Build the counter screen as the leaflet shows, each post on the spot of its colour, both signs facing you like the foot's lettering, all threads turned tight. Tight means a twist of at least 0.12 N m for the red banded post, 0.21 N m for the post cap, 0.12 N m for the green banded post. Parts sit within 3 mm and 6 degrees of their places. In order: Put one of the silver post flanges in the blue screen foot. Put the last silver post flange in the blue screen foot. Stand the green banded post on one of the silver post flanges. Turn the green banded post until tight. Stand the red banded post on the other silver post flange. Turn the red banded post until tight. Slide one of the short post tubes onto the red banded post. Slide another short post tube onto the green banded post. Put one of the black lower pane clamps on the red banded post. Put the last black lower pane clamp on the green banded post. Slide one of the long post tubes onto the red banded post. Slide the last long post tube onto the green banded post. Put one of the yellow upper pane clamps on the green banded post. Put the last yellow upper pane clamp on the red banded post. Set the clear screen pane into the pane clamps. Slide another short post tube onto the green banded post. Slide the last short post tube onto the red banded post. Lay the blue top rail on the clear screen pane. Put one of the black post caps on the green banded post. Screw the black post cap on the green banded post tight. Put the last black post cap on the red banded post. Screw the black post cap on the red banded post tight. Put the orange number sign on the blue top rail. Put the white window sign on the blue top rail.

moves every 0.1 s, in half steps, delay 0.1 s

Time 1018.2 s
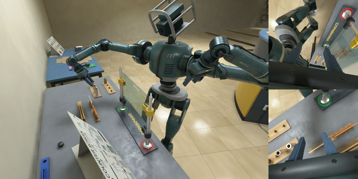C531 R417628485550586506513499401044e440564537 L568580401481591538411500455056e646564377

R464560585500474504500
R465558586499472503500
R468556589499472503500
R472552594499472503500
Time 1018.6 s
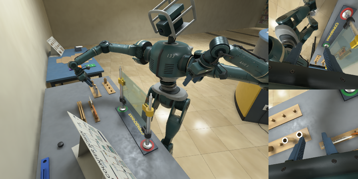C531 R409640504546587516532500405044e440569540 L568580401481591538411500455056e646564377

R479540575501478502500
R491520537
hold
hold
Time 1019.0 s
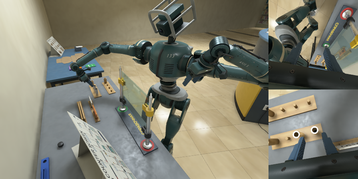C531 R406647516543588521544500410044e441572543 L568580401481591538411500455056e646564377

hold
R509528500498498501500
R520554500
R525562506499498503500
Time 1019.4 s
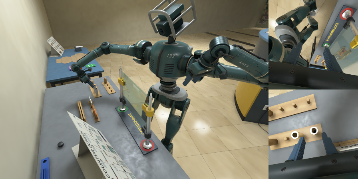C531 R407651516543588521545500411044e441573543 L568580401481591538411500455056e646564377

R525556511e506520513
R520544511e505518511
R514530507
R506514504
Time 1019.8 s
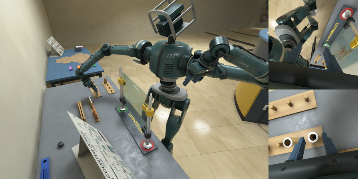C531 R412662518542588521545500411044e442577545 L568580401481591538411500455056e646564377

hold
hold
R499500498500500500460
R499500498500500500460
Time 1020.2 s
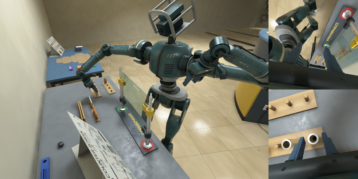C531 R412663518542588521545500411044e442577545 L568580401481591538411500455056e646564377

R500500500500500500460
hold
hold
hold
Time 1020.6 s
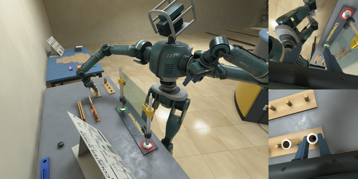C531 R412663518542588521545500411024e442577545 L568580401481591538411500455056e646564377

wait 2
R502478499
R502456499
R500446500
R505446498499502498500
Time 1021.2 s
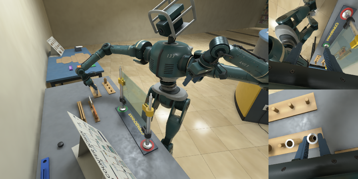C531 R413657518541589521545500411024e443576548 L568580401481591538411500455056e646564377

R527436483501512497500
R554426469502522499500
R566420461500528500500
R568420460500528500500
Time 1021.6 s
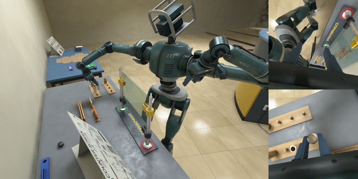C531 R420643514543589516535500406024e447574555 L568580401481591538411500455056e646564377

R568420460501528497500
R568420460501528497500
R567418459499528498500
R567418459499528498500
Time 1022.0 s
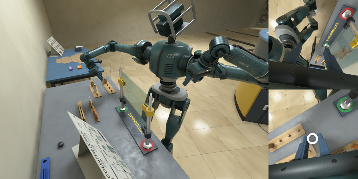C531 R435626506546589507515500401024e453573563 L568580401481591538411500455056e646564377

R568418460501528497500
R567420459501530497500
R565420459499530498500
R565418459499528498500
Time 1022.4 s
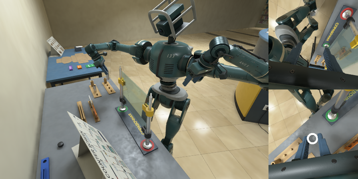C531 R449609497546589497494500400024e456574566 L568580401481591538411500455056e646564377

R565418459499528498500
R565418459499528498500
R565418459499528498500
R565418459500528500500
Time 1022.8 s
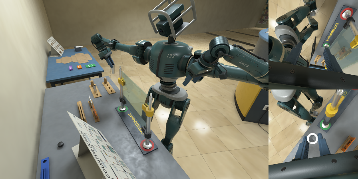C531 R463591489544589487473500404024e455572565 L568580401481591538411500455056e646564377

R565418459502528499500
R565418459501528497500e481458467
R565418459499528498500e482450466
R560424464499526498500e486448465
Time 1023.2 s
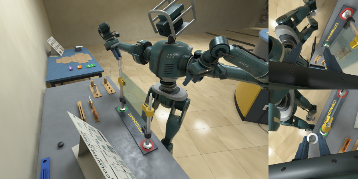C531 R477574481541589479454500411024e450565559 L568580401481591538411500455056e646564377

R538454478499516498500e493468479
R514482492
hold
hold
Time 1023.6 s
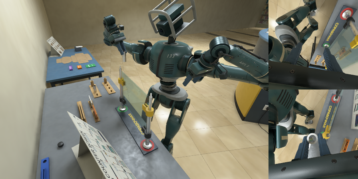C531 R484565477539588474445500416024e448558554 L568580401481591538411500455056e646564377

R482506475
R466510454499500498500
R463514449
R470514459497502499500
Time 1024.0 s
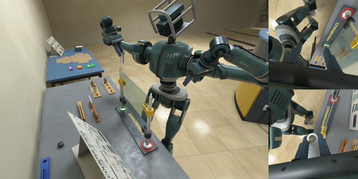C531 R480567471540588474446501416024e447557551 L568580401481591538411500455056e646564377

R485516476
R497518493
R500522500
R501524502
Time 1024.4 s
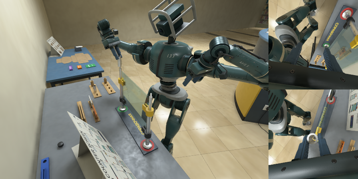C531 R477571467540588473445500417024e446557548 L568580401481591538411500455056e646564377

R500526500
R500524500
R500514500
R498506501
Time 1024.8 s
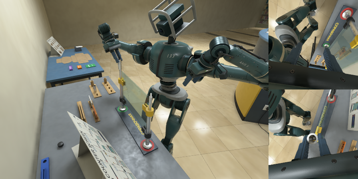C531 R477576467540587473445500416024e446559550 L568580401481591538411500455056e646564377

hold
hold
R498536501
R498570501
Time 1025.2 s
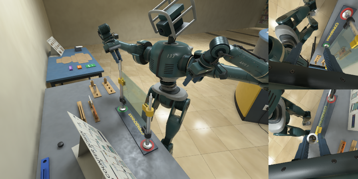C531 R477576467541587473445500416024e446560550 L568580401481591538411500455056e646564377

R498580501
R498568501
R498548501
R498528501
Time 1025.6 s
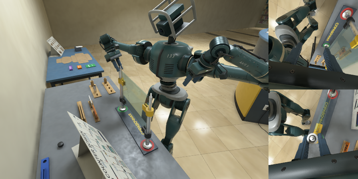C531 R477592467541587473445500416024e447565554 L568580401481591538411500455056e646564377

R497512499
hold
R498510501
hold
R498510501502500499520
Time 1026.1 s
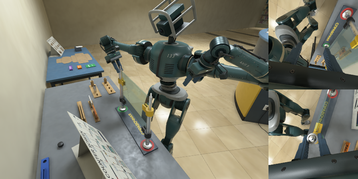C531 R477593467540587473445499416024e447566555 L568580401481591538411500455056e646564377

hold
hold
hold
R498494501
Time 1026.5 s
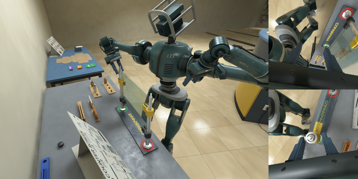C531 R477595467541587473445500416044e447566555 L568580401481591538411500455056e646564377

R490476507
R480456514
R474444516
R470450516500496500500
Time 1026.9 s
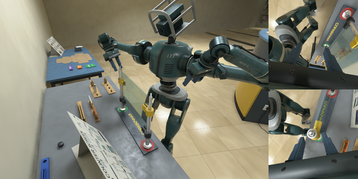C531 R474588469541587473445500416044e448566555 L568580401481591538411500455056e646564377

R452486511500484500500
R433526508500470500500e494496487
R425548508500464500500e493494484
R425548510500462500500e489498481
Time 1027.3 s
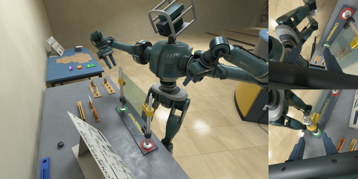C531 R462587471544587480458500409044e447565554 L568580401481591538411500455056e646564377

R430548514500462500500
R431548518500462500500
R434548519501462502500
R436548523501462502500
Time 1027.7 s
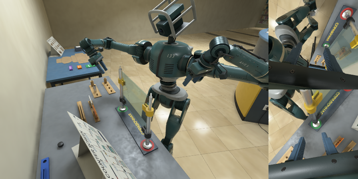C531 R447597474548587493485500401044e445565549 L568580401481591538411500455056e646564377

R439548525498462501500
R441546529498462501500
R444546532499462503500
R447546533501462502500
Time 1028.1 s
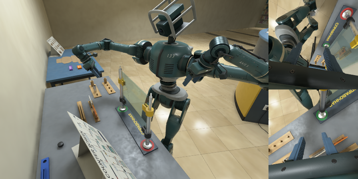C531 R434607480548588506513500401044e442566544 L568580401481591538411500455056e646564377

R449548538500462500500
R450546540498464501500
R454546543498462501500
R457546546499462503500e498502495
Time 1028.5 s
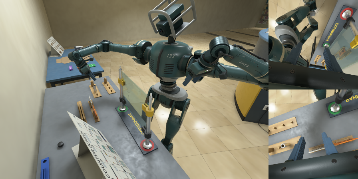C531 R423617488544588519539500408044e441568541 L568580401481591538411500455056e646564377

R461546549501462502500
R461544550498462501500
R464548556500462500500
R466548560500462500500
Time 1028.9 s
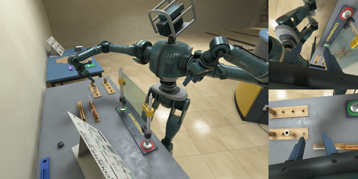C531 R414627498537588530564500423044e441569540 L568580401481591538411500455056e646564377

R470546560498462501500
R472546563498462501500
R475546566498462501500
R477546570500464500500
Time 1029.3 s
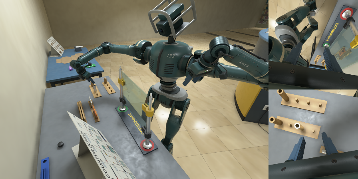C531 R407638511527588539583500444044e442572544 L568580401481591538411500455056e646564377

R479544571500464500500
R482542567500464500500
R491526544499476503500
R498510514
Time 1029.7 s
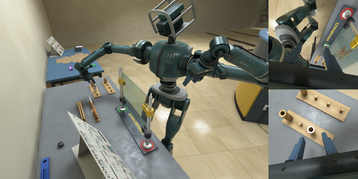C531 R403647526516588545594499467044e445574551 L568580401481591538411500455056e646564377

hold
hold
R499528507
R499554518502502499500
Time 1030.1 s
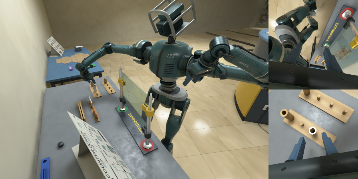C531 R403648526514589544595500469044e446574553 L568580401481591538411500455056e646564377

R504564524
R507556525
R508544523
R505530515
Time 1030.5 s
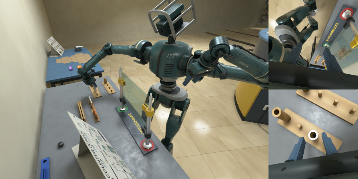C531 R404660531515588545595500468044e445577551 L568580401481591538411500455056e646564377

R501514508
R501504502
hold
R500500500500500500460
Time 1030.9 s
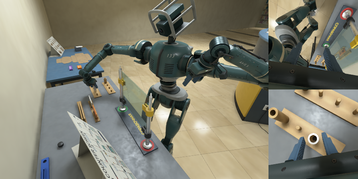C531 R405663532515588545595500468044e446578552 L568580401481591538411500455056e646564377

R500500500500500500460
R500500500500500500460
hold
hold
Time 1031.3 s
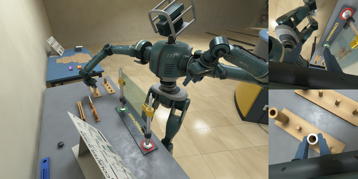C531 R405663532515588545595500468024e446578552 L568580401481591538411500455056e646564377

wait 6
R498498501
hold
hold
R500500500
R500496500
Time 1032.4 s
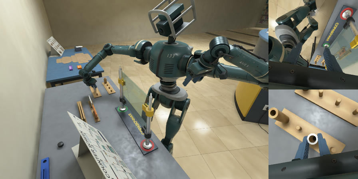C531 R404663532516588545595500468023e446578552 L568580401481591538411500455056e646564377

R500478500
R500458500
R500448500
R503448492500502500500
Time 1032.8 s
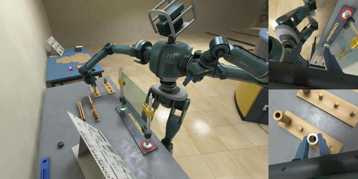C531 R404657533515588545595500468023e447577554 L568580401481591538411500455056e646564377

R514450458499510498500
R526452427500518500500e485486476 Le500502500
R533450408502522499500
R535448407502524499500
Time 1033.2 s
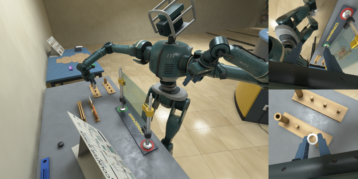C531 R408646522519588543591501459023e446574553 L568580401481591538411500455056e646564377

R536448411499524498500
R538446410500522500500
R541446411500522500500
R542446413500522500500
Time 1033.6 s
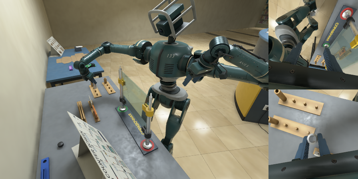C531 R416635503526588539583500444023e442572546 L568580401481591538411500455056e646564377

R543444415500522500500e486478456
R543444417500520500500 Le502494504
R545442416500520500500
R546442418499522498500
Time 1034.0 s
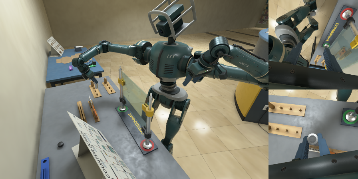C531 R426623485531588535573501432023e439568536 L568580401481591538411500455056e646564377

R547444419499522498500
R549442419500522500500
R551442420500520500500
R552442421500520500500e500464447
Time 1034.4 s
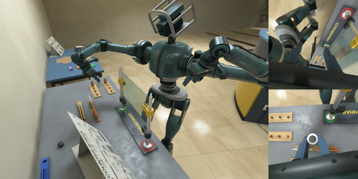C531 R437610468537588529562500421023e438563526 L568580401481591538411500455056e646563377

R552442421500522500500e505456447
R553442423500522500500
R555444422499522498500
R556444424499522498500
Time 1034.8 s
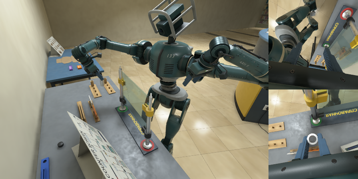C531 R448598451541588523548500412023e438556515 L568580401481591538411500455056e646563377

R558444425500522500500
R560442424498522501500
R561444426498522501500e521462444
R562444428500524500500e525460449
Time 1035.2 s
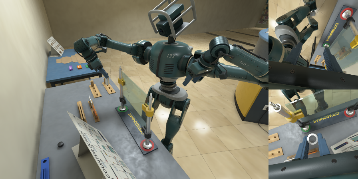C531 R461586435544588516533500406023e441550503 L568580401481591538411500455056e646563377

R564446427500526500500e524472447
R566448428500526500500
R569450429500524500500
R572450430500526500500
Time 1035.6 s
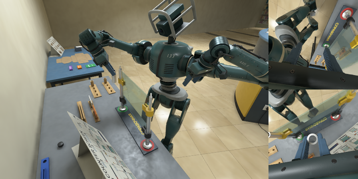C531 R475575420546588508515501401023e446543491 L568580401481591538411500455056e646563377

R573452434500528500500
R576454435498530501500e543464459
R580458435498530501500
R584464438500532500500
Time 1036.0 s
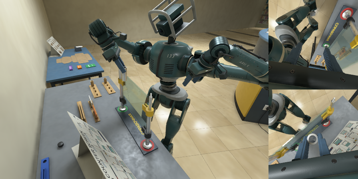C531 R491564406546589498494500400023e454536481 L568580401481591538411500455056e646563377

R585474446500536500500e532492464
R588482451500538500500
R586496461499538498500
R583506471497538499500
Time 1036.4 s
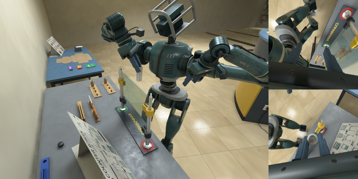C531 R510560394545588486469501405023e463533473 L568580401481591538411500455056e646563377

R577524485500536500500
R568534495500534500500
R542526501500522500500
hold
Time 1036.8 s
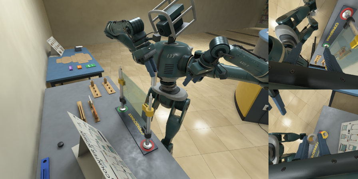C531 R526565392540588475446500416023e468528472 L568580401481591538411500455056e646563377

hold
hold
R485506476499500498500e504504489
R473512455
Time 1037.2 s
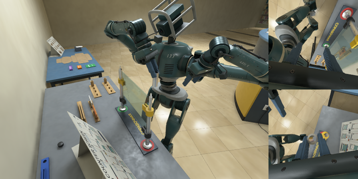C531 R526565392540588474445500417023e468527472 L568580401481591538411500455056e646563377

R471516451498500496500
R476516462
R487516482
R496518495
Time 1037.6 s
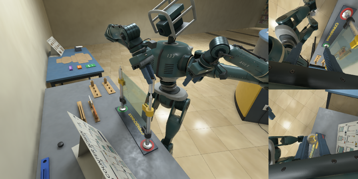C531 R521569382541587473445500417023e469531467 L568580401481591538411500455056e646563377

R500522500
R500524500
R500524500
R500524500
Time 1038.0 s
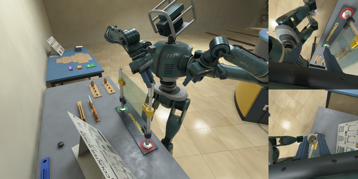C531 R521573382541587473445500417023e468533466 L568580401481591538411500455056e646563377

R500514500
R498506501
hold
hold
R500536500
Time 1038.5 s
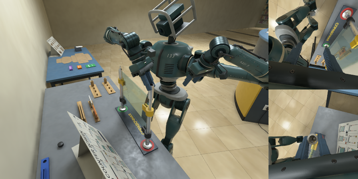C531 R521576382541587473445500417023e467535466 L568580401481591538411500455056e646563377

R500570500e488518499
R500580500
R498568501
R498548501
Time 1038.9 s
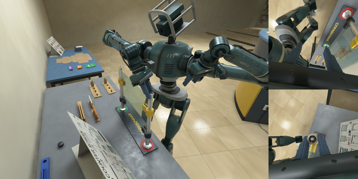C531 R521589382541587473445500416023e465538466 L568580401481591538411500455056e646563377

R497528499
R497512499
R497508499501502502500
hold
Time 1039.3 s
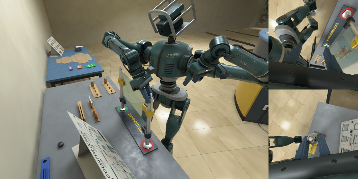C531 R521593382542587472445500417023e464541465 L568580402481591538411500455056e646563377

hold
R498510501500500500521
hold
hold
